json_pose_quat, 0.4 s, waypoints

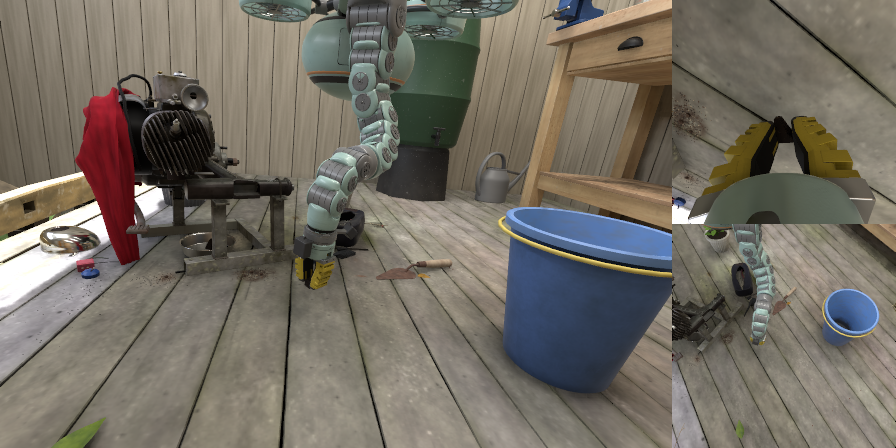R 456 -115 65, -10 -9 -99, 72 68 -14, 14. Camera 1155 -158 403, -95 12 -29, 9 99 9
{"arm": {"position": [0.456, -0.115, 0.065], "rotation": [0.029, -0.396, -0.916, 0.063], "gripper": 0.014}}

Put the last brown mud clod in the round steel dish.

{"arm": {"position": [0.421, -0.161, 0.124], "rotation": [0.085, -0.446, -0.843, 0.290], "gripper": 0.007}}
